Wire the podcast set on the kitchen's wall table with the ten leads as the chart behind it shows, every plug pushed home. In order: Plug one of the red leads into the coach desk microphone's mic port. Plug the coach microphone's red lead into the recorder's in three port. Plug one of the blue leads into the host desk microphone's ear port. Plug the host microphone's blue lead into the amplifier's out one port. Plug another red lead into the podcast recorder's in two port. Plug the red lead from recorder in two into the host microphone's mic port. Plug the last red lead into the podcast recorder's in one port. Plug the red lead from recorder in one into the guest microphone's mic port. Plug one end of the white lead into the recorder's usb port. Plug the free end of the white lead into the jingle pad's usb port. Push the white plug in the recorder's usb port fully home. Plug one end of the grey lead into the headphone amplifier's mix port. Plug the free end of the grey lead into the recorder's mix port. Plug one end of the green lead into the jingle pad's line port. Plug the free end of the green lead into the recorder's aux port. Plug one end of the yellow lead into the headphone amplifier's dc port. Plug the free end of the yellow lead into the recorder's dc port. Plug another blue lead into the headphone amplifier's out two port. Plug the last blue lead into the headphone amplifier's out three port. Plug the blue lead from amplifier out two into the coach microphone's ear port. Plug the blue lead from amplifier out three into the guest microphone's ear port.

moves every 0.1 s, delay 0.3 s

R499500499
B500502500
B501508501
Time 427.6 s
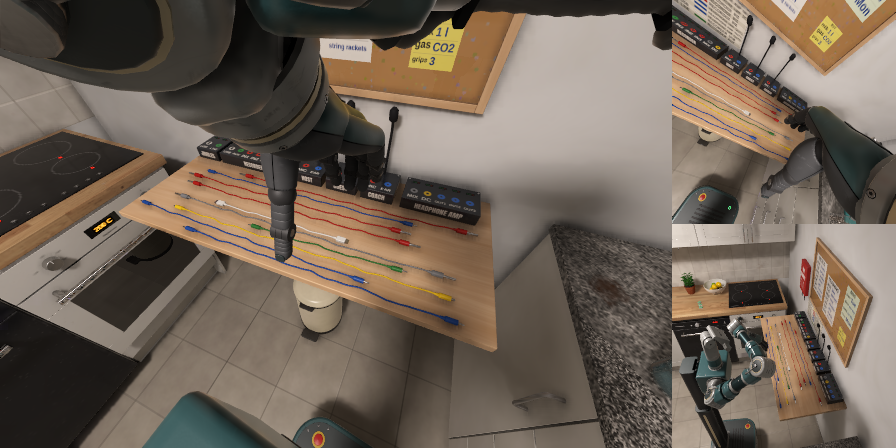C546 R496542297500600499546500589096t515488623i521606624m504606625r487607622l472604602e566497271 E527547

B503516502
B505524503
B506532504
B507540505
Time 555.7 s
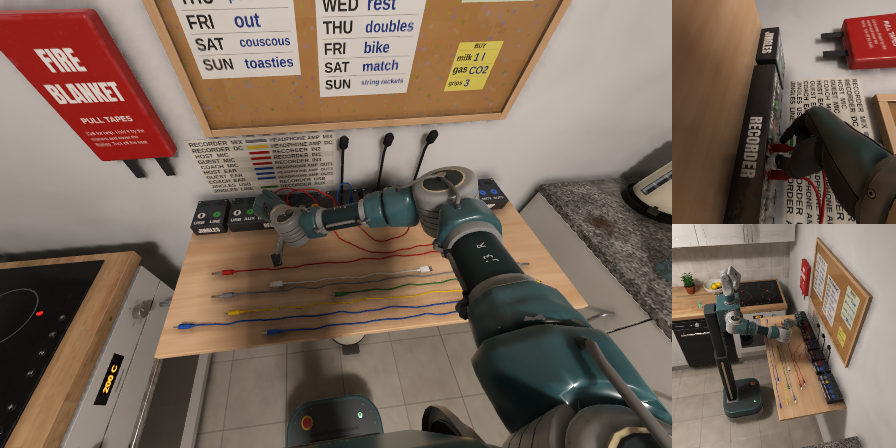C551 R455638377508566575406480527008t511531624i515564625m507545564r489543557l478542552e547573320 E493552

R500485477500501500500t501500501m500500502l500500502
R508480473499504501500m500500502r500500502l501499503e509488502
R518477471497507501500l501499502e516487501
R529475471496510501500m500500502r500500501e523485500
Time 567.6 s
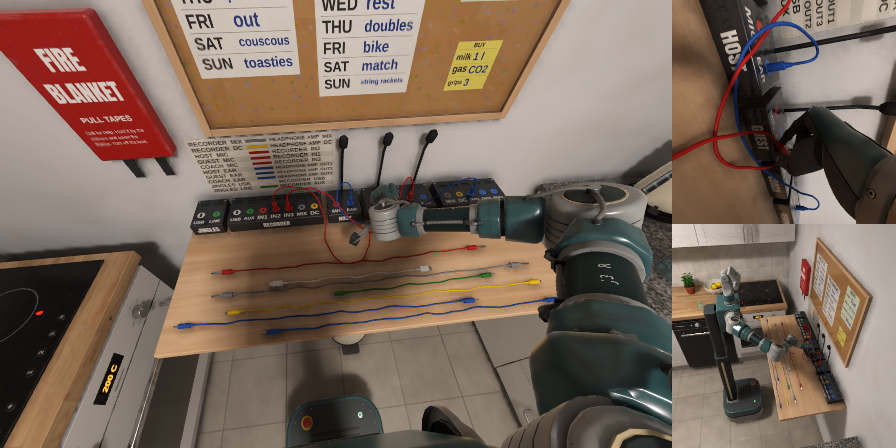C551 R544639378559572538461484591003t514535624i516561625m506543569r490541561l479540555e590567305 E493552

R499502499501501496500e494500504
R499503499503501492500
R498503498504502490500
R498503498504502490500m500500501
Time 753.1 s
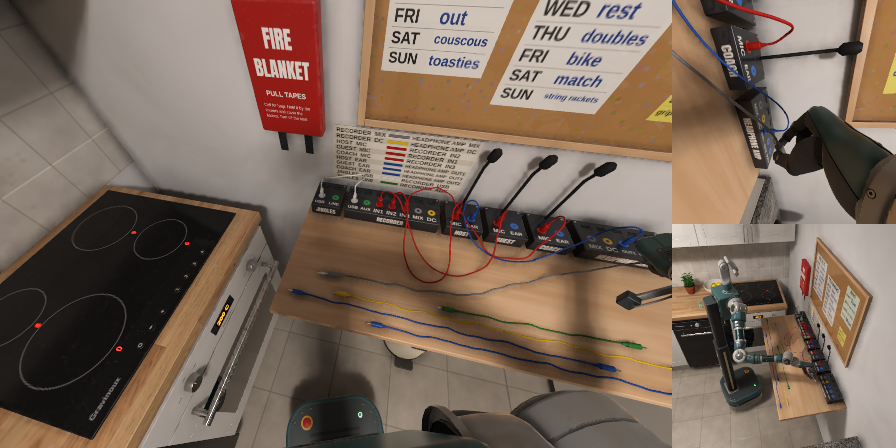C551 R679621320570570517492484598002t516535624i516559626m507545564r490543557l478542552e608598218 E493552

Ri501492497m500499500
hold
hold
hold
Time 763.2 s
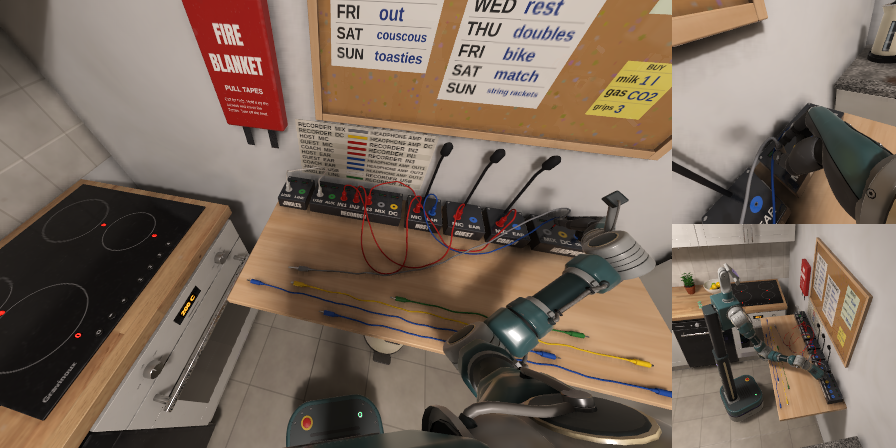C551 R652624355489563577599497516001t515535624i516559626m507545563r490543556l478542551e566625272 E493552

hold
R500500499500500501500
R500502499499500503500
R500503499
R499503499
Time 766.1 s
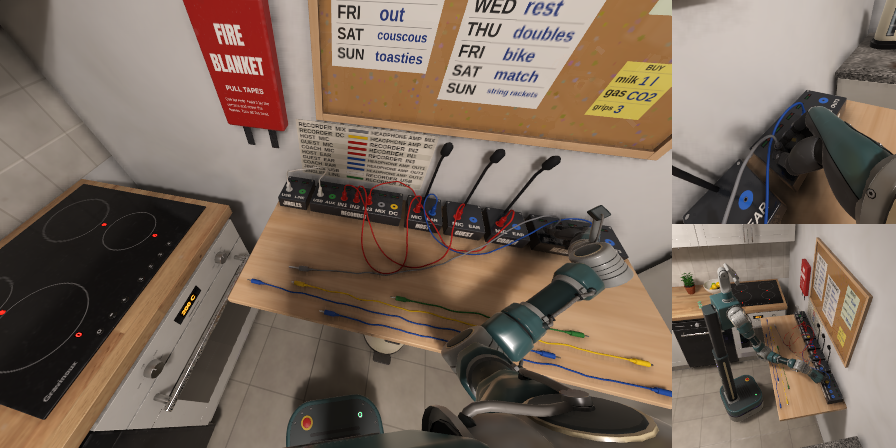C551 R652634355488563576599500516000t517536624i516558625m507545563r490543556l478542551e565626271 E493552

Rt502523491i504476490
Rt501508498i502492498
Rt500499500i499500500
Rt500498500i498501500
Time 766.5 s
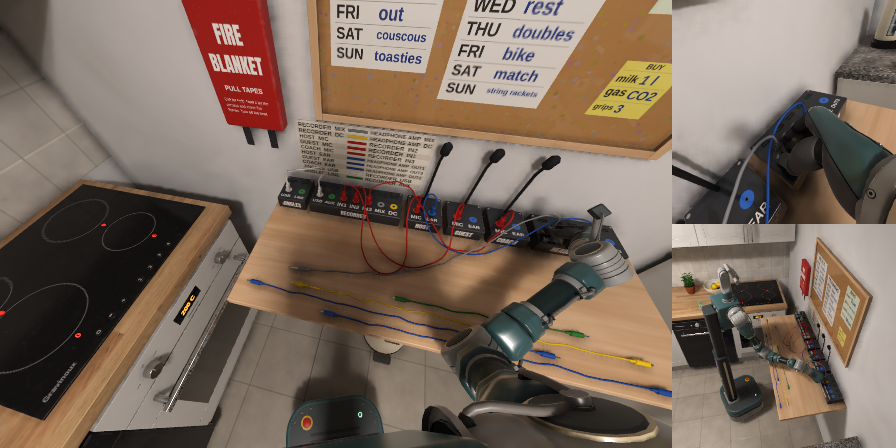C551 R652634355488564576599500516000t516536624i516558626m507545563r490543556l478542551e565626271 E493552

Ri499501499
Rt500498500i500501499
Rt500497500i500502499
Ri499502500
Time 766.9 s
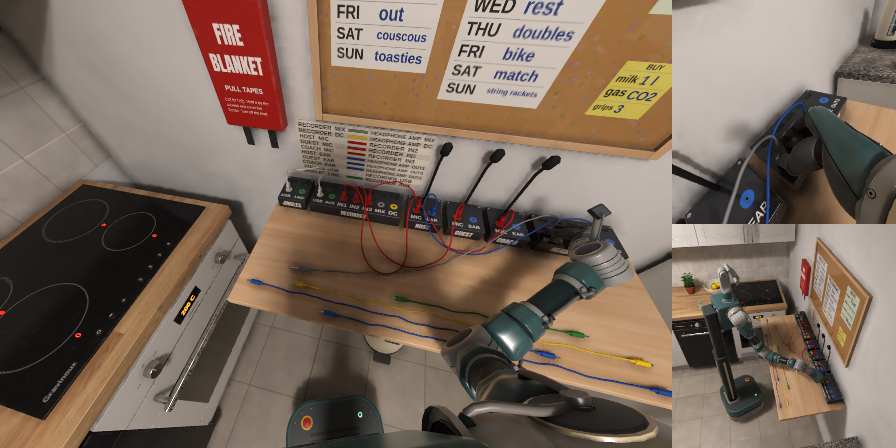C551 R652634355488564576599500516004t516534624i515561626m507545563r490543556l478542551e565626271 E493552

Ri499502500
Rt500499500i499500500m500500502r500499501l500499501
R500498497i500499500m500498504r500498504
R500497493t499499500i500499500m500499507l501498505
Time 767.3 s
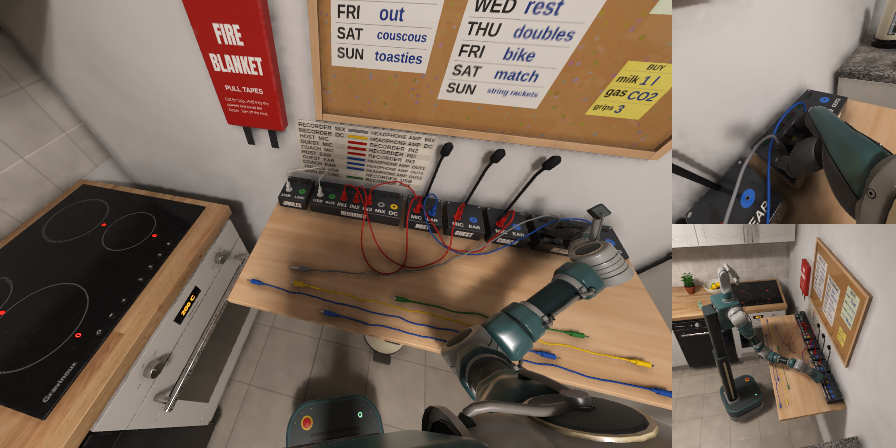C551 R651634355488564576599500516008t516531624i515564625m507545563r490543556l478542551e565626271 E493552

R501494488m500500504r500497504l500499504
R500489482m500500503r500499505l500499503
R499485476500499500500m499500502l501498503
R490481472500497499500r500501503l501499503
R480479472499494498500m500500502r500500502
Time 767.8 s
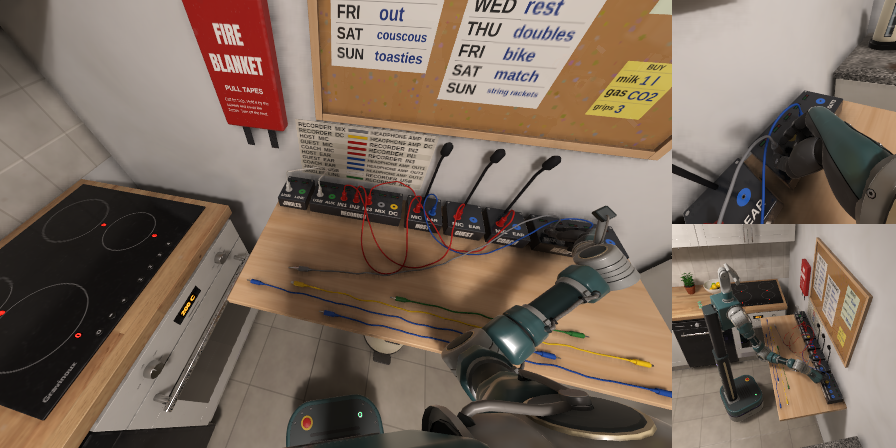C551 R652632351488564576599500516008t515531624i515563626m507543569r490540562l478540555e565627269 E493552

R467478472498491498500m500500502r500500502
R459479473497489498500m500500502l500500501
R452482476497488497500m500500502
R449486482497487497500m500500502
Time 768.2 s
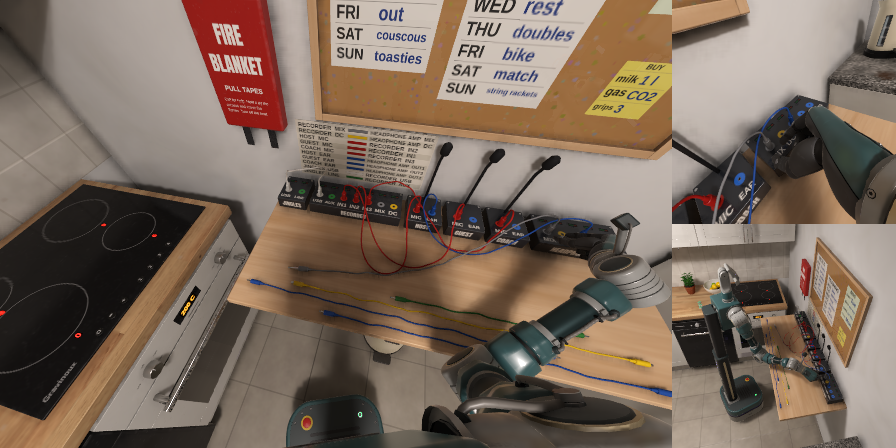C551 R645624340484565574597498523008t515530624i515563626m506543571r490540565l479539558e563630261 E493552

R446491489497487497500m500501502
R445495495497487497500
R443498499497487497500
R442498500497487497500e492504472
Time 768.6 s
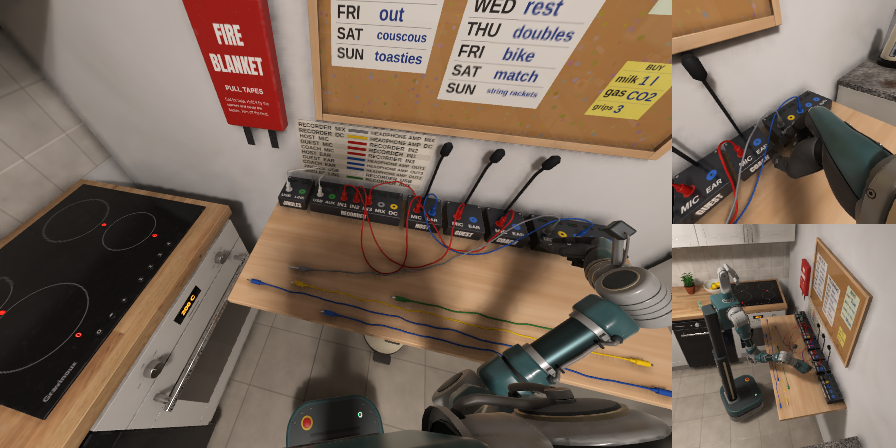C551 R625619333475569568592495539008t515530624i515563626m506543573r490540566l479539559e557634251 E493552

R442498501497487497500e507501458
R443498500497487497500e519497452
R443499501497487497500e525493456
R441499502497487497500e530490463
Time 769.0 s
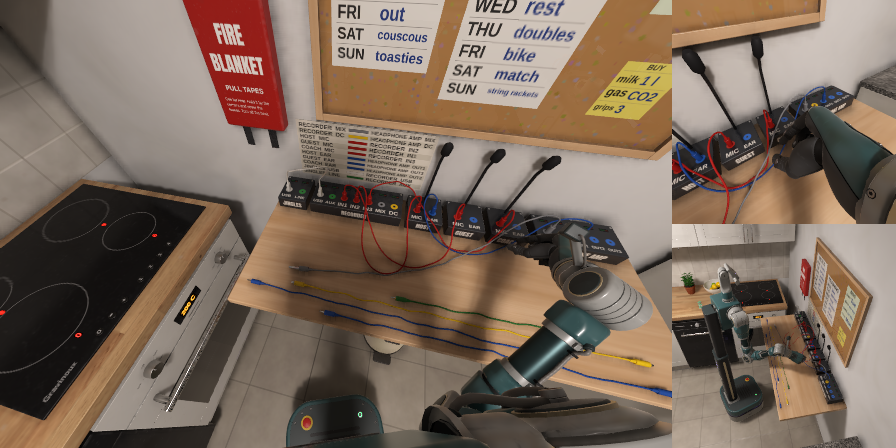C551 R601618332468574560584493554008t515530624i515563626m506544574r490540566l479539559e553636240 E493552

R441499502497487497500e532488472
R441499501497487497500e521492486
R441499501497487498500e506498500
R440498502497487498500e497503509
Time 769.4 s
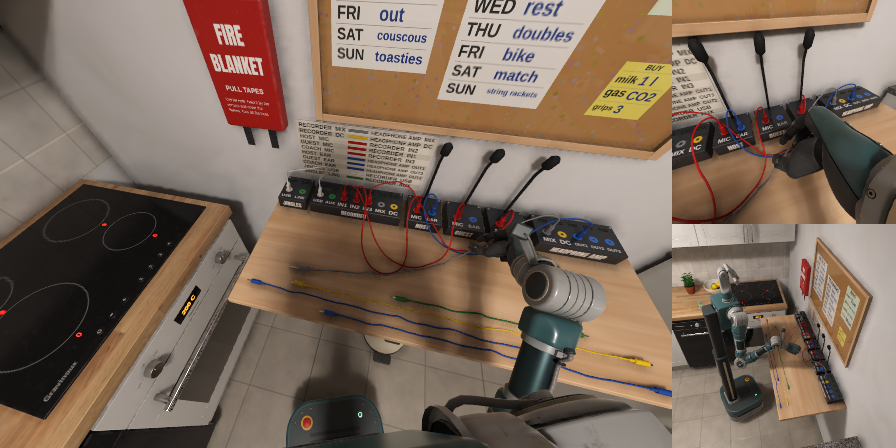C551 R578618332462578550572492568008t515530624i515563626m506544574r490540566l479539559e563632225 E493552

R440498502497487497500e494504514
R441499502497487497500e493505517
R442499502497487497500e491505520
R442499501497488497500e489505523
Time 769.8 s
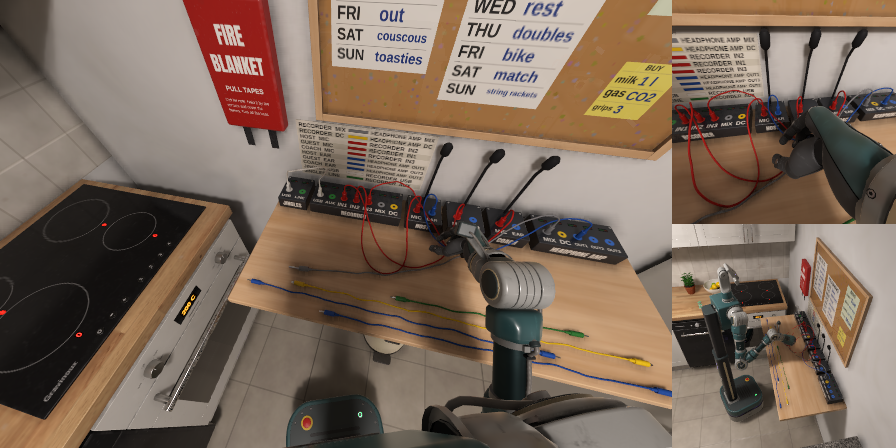C551 R554618332457581539559493580008t515530624i515563626m506544574r490540566l479539559e563633227 E493552

R441499501497488497500e498502526
R440499501497487497500e503500530
R442500501497487497500e496500532
R442501500497488497500e487501532
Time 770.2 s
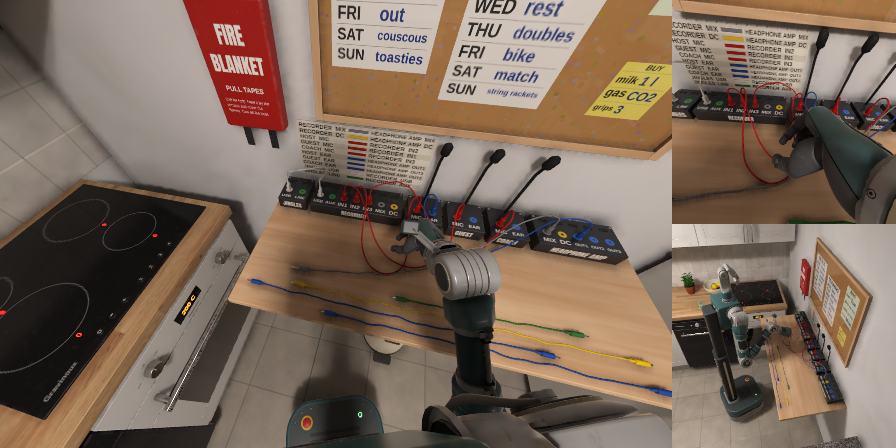C551 R530618332455585528544494590008t515530624i515563626m506544574r490540566l479539559e560634237 E493552

R442505499497488497500e493499531
R443510498497487497500e493498526
R448518497497488498500e491499517
R452523497497489498500e498498515
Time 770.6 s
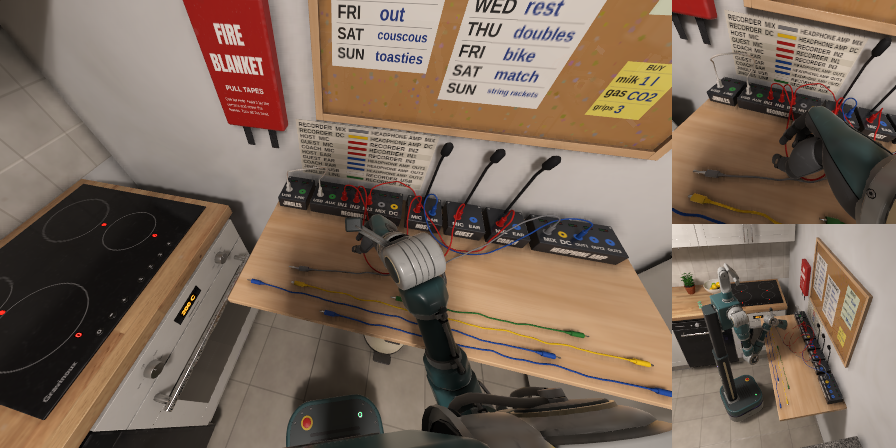C551 R507619332456588517528496596008t515530624i515563626m506544574r490540566l479539559e557634250 E493552

R463528497498491498500e503498509
R475528498499494499500e503499500
R487524498499497500500
R495516498
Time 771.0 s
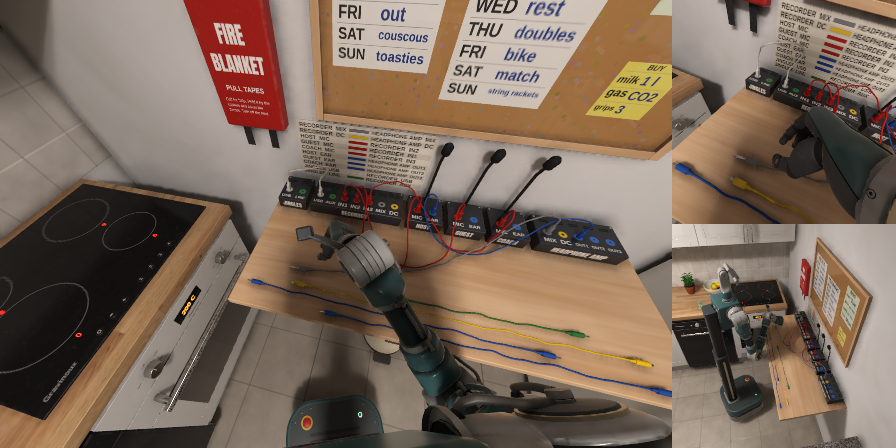C551 R488628331458590506512499599008t515530624i515563626m506544574r490540566l479539559e556633256 E493552

R499509498
hold
hold
hold
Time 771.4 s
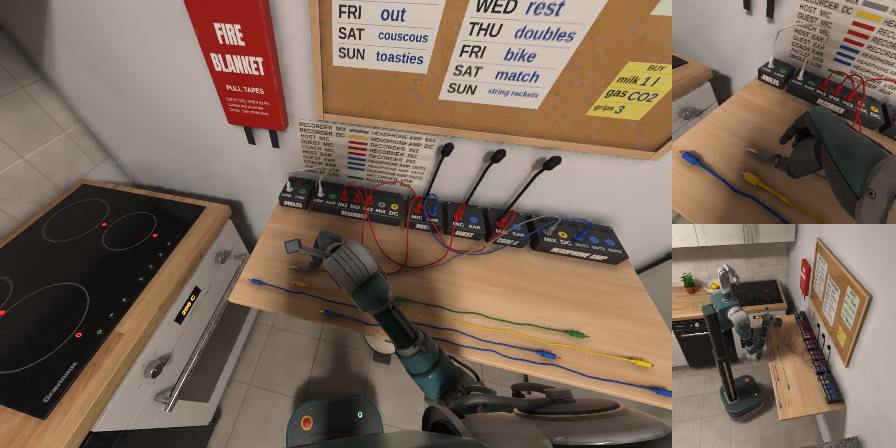C551 R485636330458591504510500600008t515530624i515563626m506544574r490540566l479539559e556634254 E493552

hold
R499499499e510496508
R499498500e525489521
R499498500e536482532
R499499500e538478536
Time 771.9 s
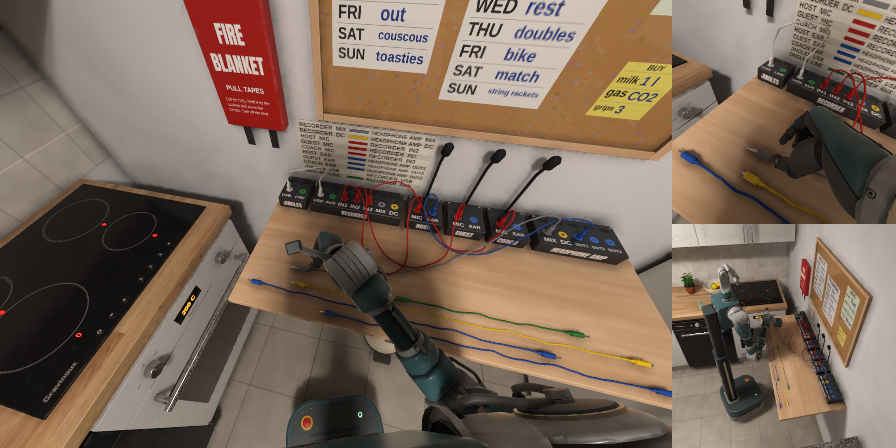C551 R485636330458590504510500600008t515530624i515563626m506544574r490540566l479539559e557634255 E493552

Re535475536
R498499499501499500500e532472535
Re528470534
Re524468533
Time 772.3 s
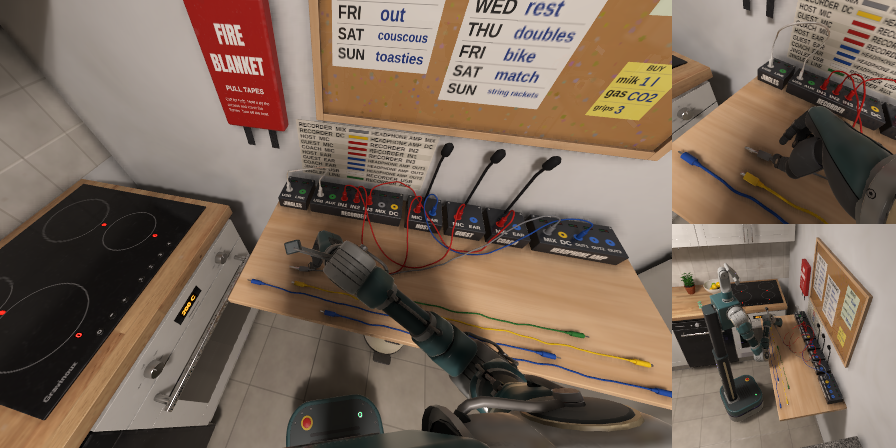C551 R485636330458591504510500599008t515530624i515563626m506544574r490540566l479539559e571625268 E493552

R499498499e521467532
R498498499e517466531
Re514465531
Re512465529
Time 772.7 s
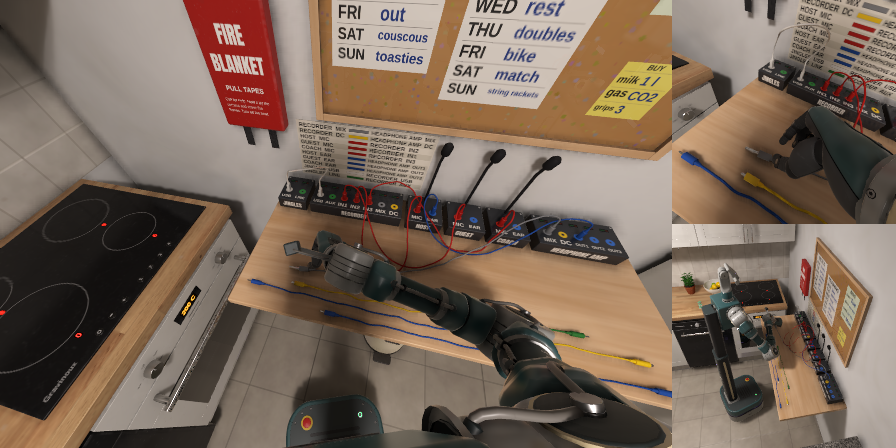C551 R485636330458591505510499600008t515530624i515563626m506544574r490540566l479539559e581613282 E493552

Re509464527
Re506464525
R498499499e504463525
Re502471519
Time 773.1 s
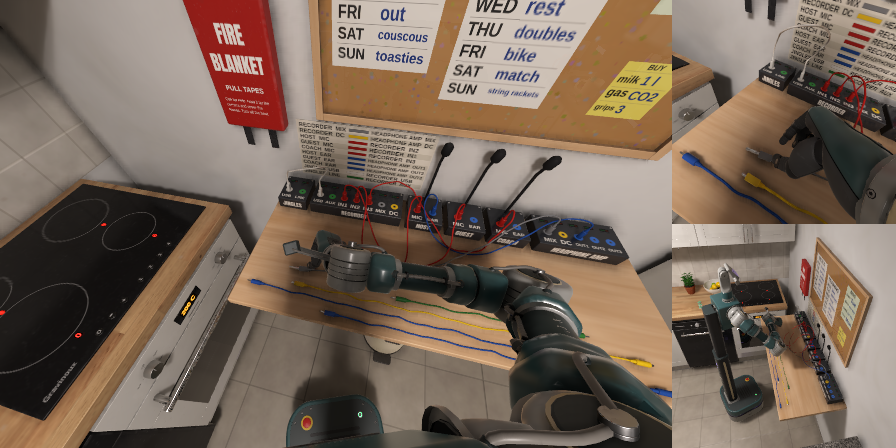C551 R485636330458591505510499600008t515530624i515563626m506544574r490540566l479539559e585599293 E493552

hold
hold
R499499498500500501500
hold
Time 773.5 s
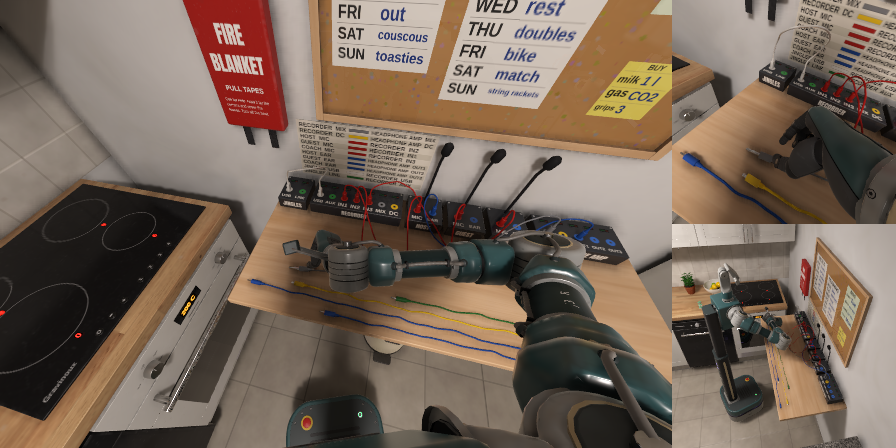C551 R485636330458591505510499599008t515530624i515563626m506544574r490540566l479539559e585588301 E493552

R499499499500500500500
R498496499500500497500
R497491499499500495500
R495483499499500490500
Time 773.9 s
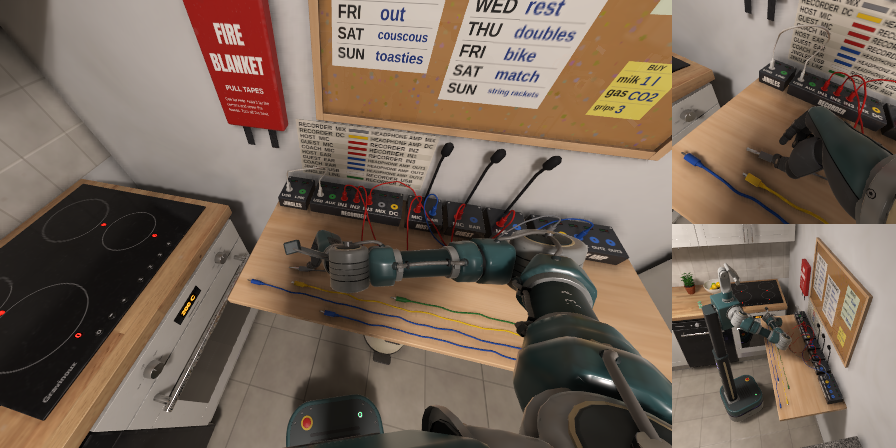C551 R485636330457590505510500599008t515530624i515563626m506544574r490540566l479539559e585588301 E493552

R494476499498500486500
R491470499498500483500e467478528
R490470499498501481500
R489478499498501480500
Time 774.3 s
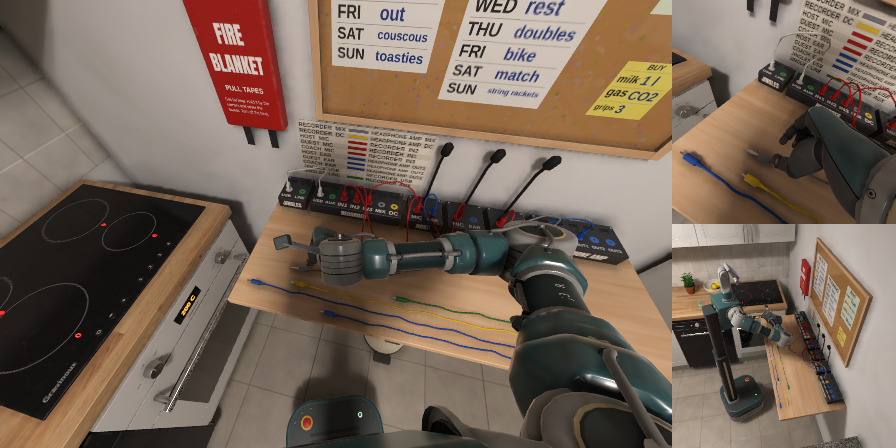C551 R484630330469595503510500599008t515530624i515563626m506544574r490540566l479539559e579585306 E493552

R487490498498501481500
R487506498497500481500
R488520498498500482500e461495510
R490528499499500486500e469492508
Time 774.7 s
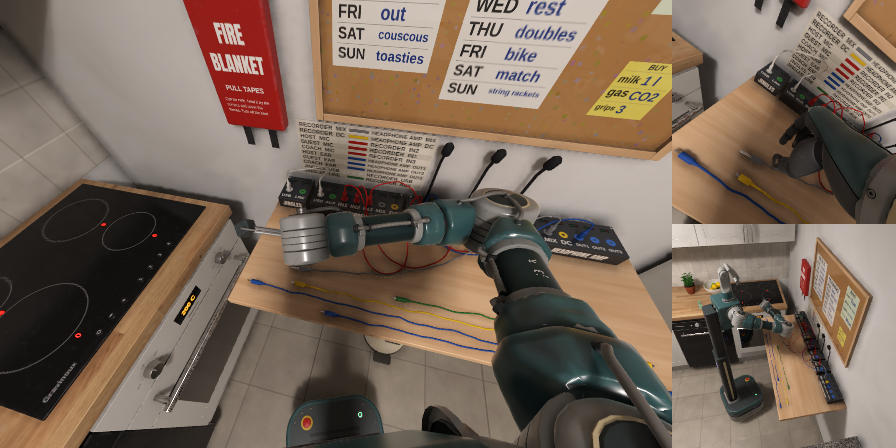C551 R481621330495600501511500599008t515530624i515563626m506544574r490540566l479539559e563578316 E493552

R493529499499500490500e478497504
R497525498e488504500
R499518498500500498500
R500509499
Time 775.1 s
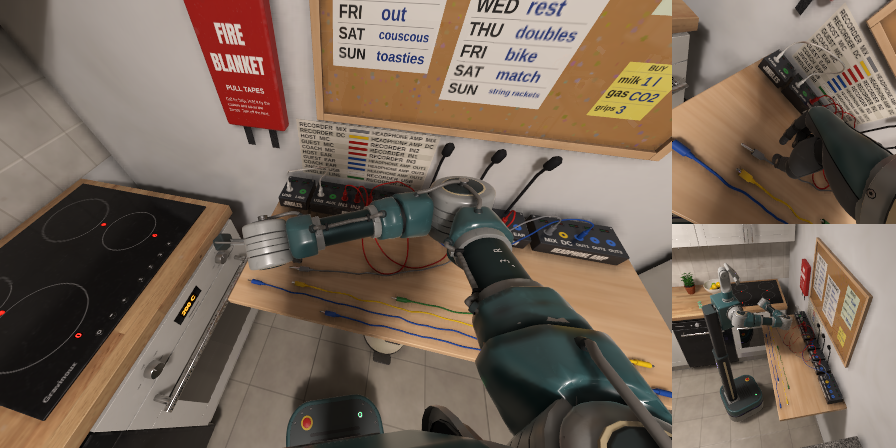C551 R479631330515599498511500599008t515530624i515563626m506544574r490540566l479539559e550576319 E493552

hold
hold
R499500499
hold
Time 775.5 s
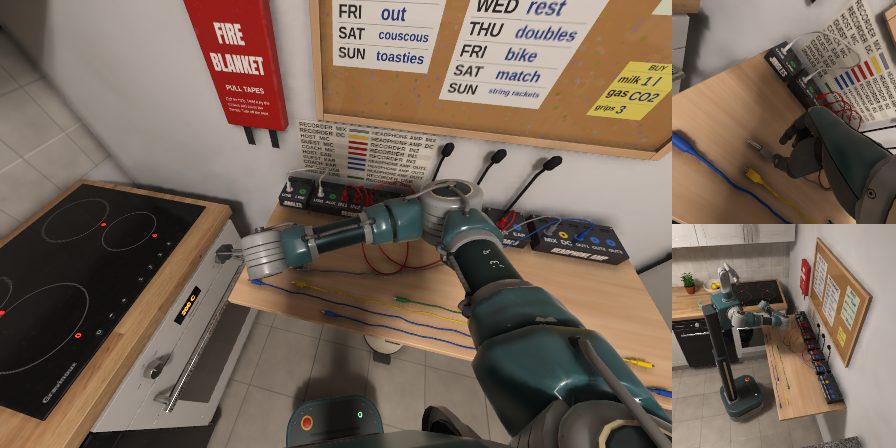C551 R479636330517599498511500599008t515530624i515563626m506544574r490540566l479539559e549578319 E493552

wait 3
R498507499500501500500
R498514499
R498520499
R498520499500501500500
R498518499
R499514499
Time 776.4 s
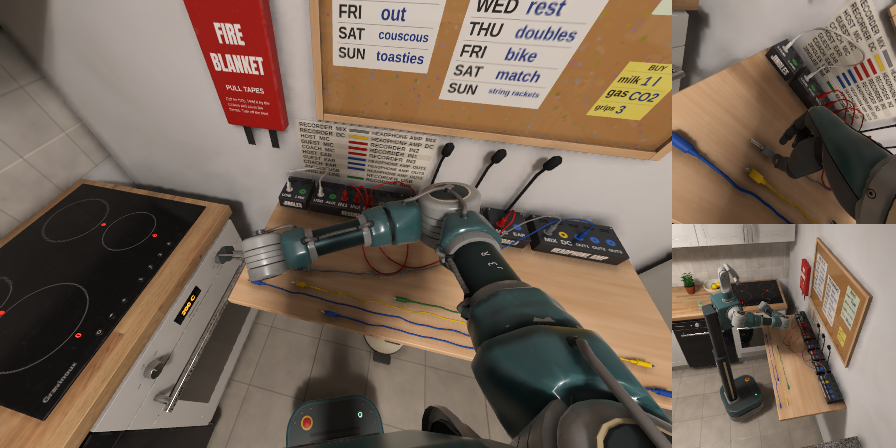C551 R478639330517599498512500599008t515530624i515563626m506544574r490540566l479539559e548579318 E493552

R499509499
R499505499
R499502499
hold
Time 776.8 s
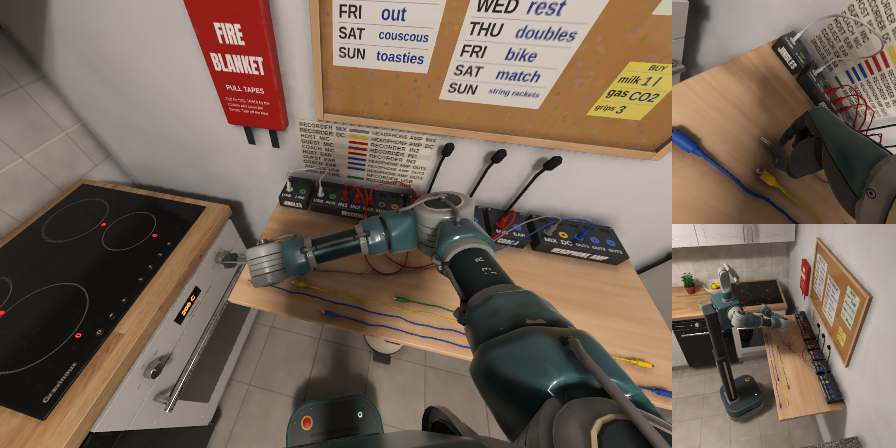C551 R478646330517599497513500599008t515530624i515563626m506544574r490540566l479539559e548583317 E493552

hold
Rt500505500i501495500
hold
Ri501494500
Rt500505500i501493500
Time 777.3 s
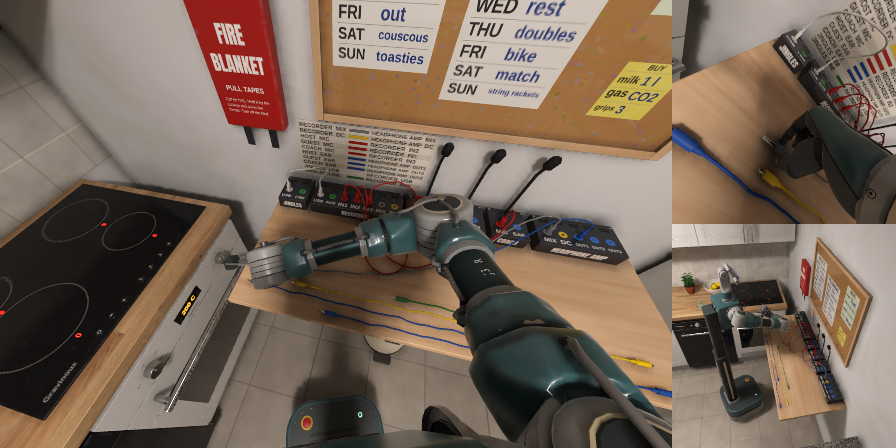C551 R478647330517599498513500599008t515530624i515563625m506544574r490540566l479539559e547584317 E493552

Rt500501500i501496499
Rt500505498i501493497m500500499r500500499l500501500
Rt501509496i502489495m500500497r500500497l500501498
Rt501512496i502487496l501500497
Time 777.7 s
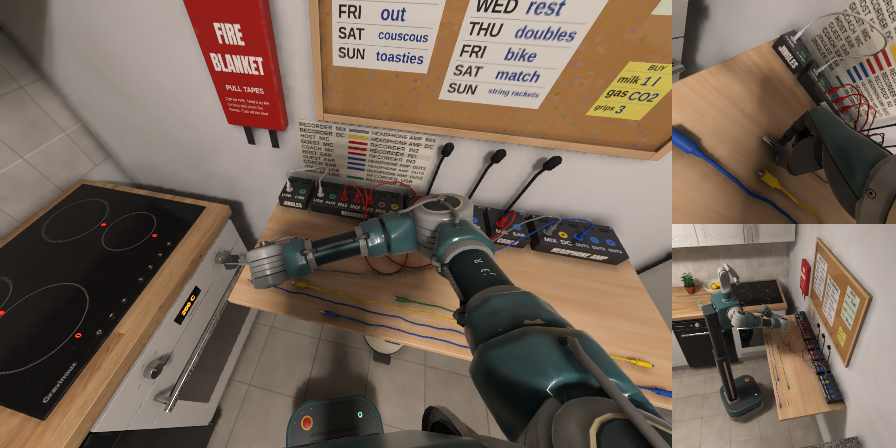C551 R478647331517599498513500599003t515534625i515560627m506544574r490540566l479539559e547584317 E493552

Ri502488496m500500497r500500497l501501497
Rm500500497r500500497l501501498
Rm500500497l500500498
Ri502489496m500500497r500500497l500500498
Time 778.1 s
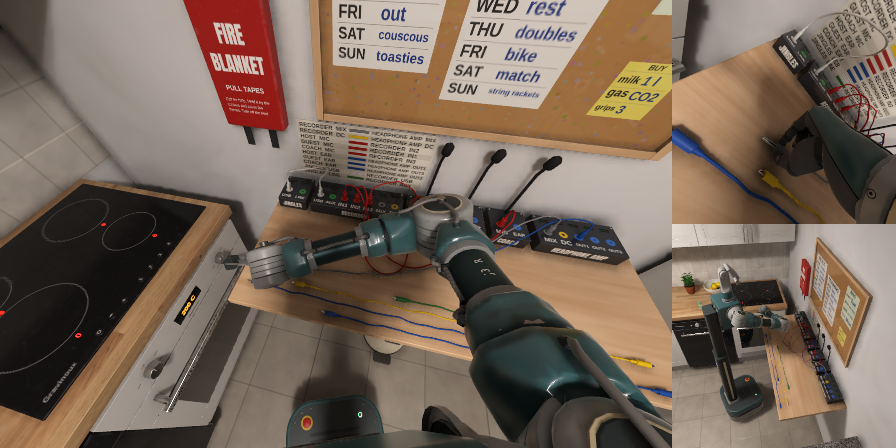C551 R478647330517599498513500599001t515535624i516559626m506544572r491540563l479539557e547584317 E493552

hold
R499501498m500500497r500500497l500501498
R499499498
R500496498
R500492499m500500497r499501498l500501498
